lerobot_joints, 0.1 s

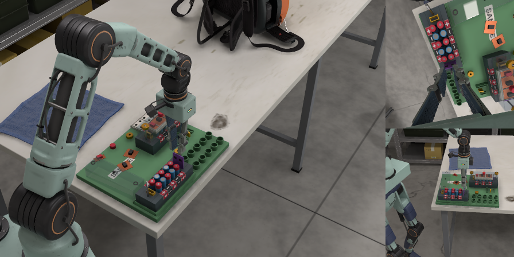R joints -29 29 -6 104 3 48 2, 472 195 1006, 0 -1 -100, -33 94 -1, 18. Torso joints 423. Base. Camera -101 -791 2066, 40 64 -66, 84 -54 0
{"j1.pos": -28.7, "j2.pos": 28.8, "j3.pos": -5.7, "j4.pos": 103.9, "j5.pos": 2.8, "j6.pos": 47.6, "j7.pos": 2.4, "grip.pos": 13, "t1.pos": 422.8, "forward.pos": 0.0, "left.pos": 0.0, "turn_left.pos": 0.0}

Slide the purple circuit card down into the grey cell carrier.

{"j1.pos": -28.0, "j2.pos": 28.8, "j3.pos": -4.9, "j4.pos": 104.2, "j5.pos": 2.4, "j6.pos": 47.0, "j7.pos": -0.7, "grip.pos": 13, "t1.pos": 422.8, "forward.pos": -0.2, "left.pos": 0.0, "turn_left.pos": 0.0}
